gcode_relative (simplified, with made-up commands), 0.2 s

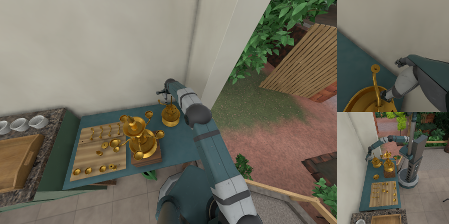R 440 625 176, -19 -13 -97, 63 75 -22, 96, tips 16 6 124, 22 119 118, 4 122 122. Base. Head 40 56. Camera -6 219 895, 43 36 -83, 64 -77 0

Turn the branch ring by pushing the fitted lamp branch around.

G91 G1 X-11.7 Y0.6 Z0.5 A0.0 B0.0 C0.7 S95.8
M100 (thumb) -1.2 0.1 -0.7
